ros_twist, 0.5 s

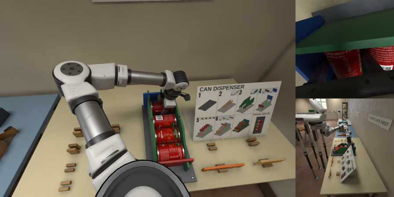R 661 -120 118, 20 20 -96, -98 -1 -21, 74. Base. Head -5 48. Camera 249 -7 650, 67 -6 -74, -9 -100 0

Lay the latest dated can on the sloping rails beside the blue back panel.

twist: {linear: {x: 0.001, y: 0.000, z: -0.009}, angular: {x: -0.02, y: 0.01, z: 0.00}}
gripper: {position: 0.089}
cmd_vel: {linear: {x: 0.000, y: 0.000}, angular: {z: 0.000}}
head: {pan: 0.00, tilt: 0.00}
